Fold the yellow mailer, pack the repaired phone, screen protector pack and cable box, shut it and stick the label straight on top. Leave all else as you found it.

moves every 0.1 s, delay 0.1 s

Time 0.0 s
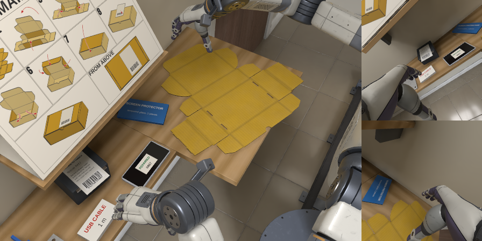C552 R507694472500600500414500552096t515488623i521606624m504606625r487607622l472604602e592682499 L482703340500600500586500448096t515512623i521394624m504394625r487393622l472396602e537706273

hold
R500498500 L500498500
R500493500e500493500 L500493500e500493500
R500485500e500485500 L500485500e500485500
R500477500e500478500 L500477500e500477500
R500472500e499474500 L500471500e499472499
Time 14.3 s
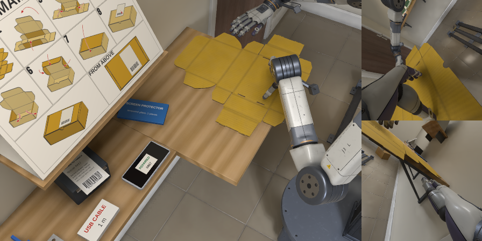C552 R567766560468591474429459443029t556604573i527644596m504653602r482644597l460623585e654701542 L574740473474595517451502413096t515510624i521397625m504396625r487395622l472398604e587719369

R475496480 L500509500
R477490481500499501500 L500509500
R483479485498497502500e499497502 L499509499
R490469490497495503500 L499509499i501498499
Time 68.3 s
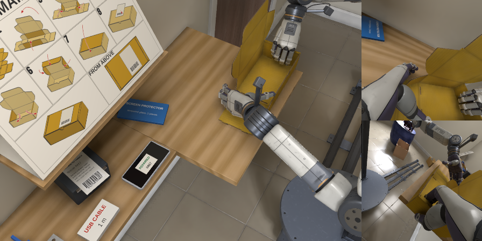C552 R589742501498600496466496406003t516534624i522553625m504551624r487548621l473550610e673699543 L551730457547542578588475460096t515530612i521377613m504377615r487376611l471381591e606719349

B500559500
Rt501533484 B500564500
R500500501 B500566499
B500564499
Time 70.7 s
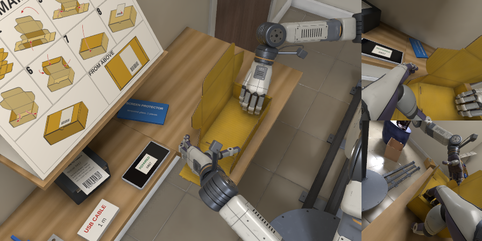C552 R560742453499600496465496406061t515506625i521584626m504580626r485581622l472580611e644699495 L521731408547541578588475460096t515530612i521377613m504377615r487376611l471381591e577719301

Rt500492499m500517499l501511495
Ri500505499r501504499l500508496
Rl500504498
Rl500503499
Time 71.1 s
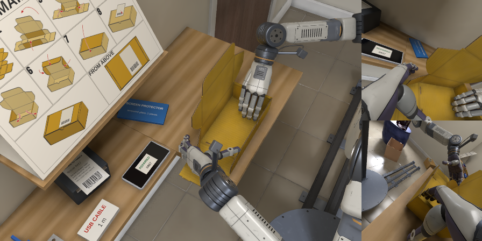C552 R560742453499600496465496406096t515489623i521604625m504605626r487606622l472602604e644699495 L521731408547541578588475460096t515530612i521377613m504377615r487376611l471381591e577719301

hold
hold
hold
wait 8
R500477500t500501501i499500500m500498500r500498500l499500500 L502500499500502500500
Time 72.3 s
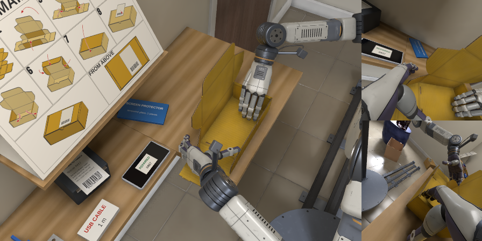C552 R560742453499600496465496406096t515488623i521604625m504606625r487607621l472603603e644699495 L521731408547541578588475460096t515530612i521377613m504377615r487376611l471381591e577719301

R499455499t500502501i500499500m500497500r500497500l500499500 L503500499500503499500
R496447492500504500500
R493459482501508499500
R488476469501514499500
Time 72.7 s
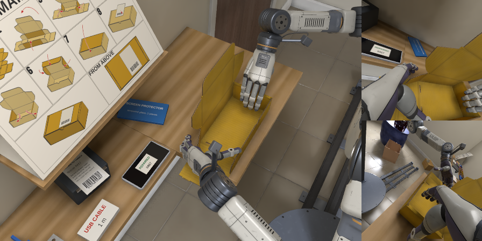C552 R559727451499600497463496407096t515490624i521602625m504604625r488604621l473599605e642696498 L522731408550541577587474458096t515530612i521377613m504377615r487376611l471381591e576718300

R484492462501518499500 L500500500
R483506463501521499500
R485514473501522500500
R488523488500522500500
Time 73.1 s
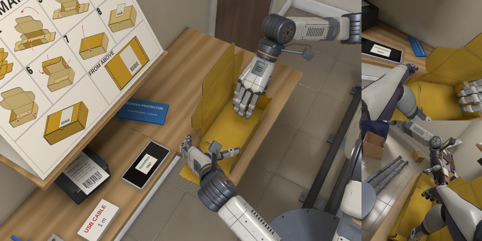C552 R553724438500600499441499419096t515490624i521603625m504604625r487604621l473599605e635700494 L522731408550541577587474458096t515530612i521377613m504377615r487376611l471381591e576718300

R492530500500521501500
R493535507500521500500
R494534507500520500500
R496528505500514500500
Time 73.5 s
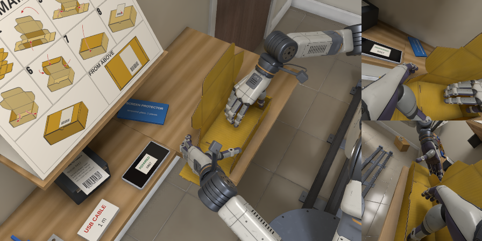C552 R549735438499600499421499439096t515490624i521603625m504604625r487604621l473599605e639706488 L522731408550541577587474458096t515530612i521377613m504377615r487376611l471381591e576718300

R498521502500507501500
R499516501
R500513501
R501511501501501499500
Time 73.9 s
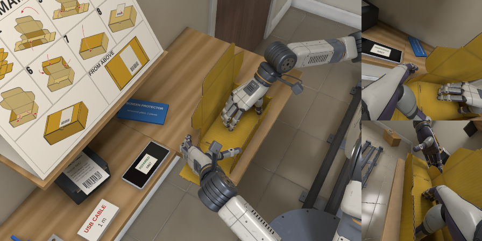C552 R548742438498600498416497447096t515489623i521603625m504603625r487604621l473599605e643709485 L522730408550541577587474458096t515530612i521377613m504377615r487376611l471381591e576718300

Rt500502500
Rt500502501
Rt501503501
Rt501504501m499502501
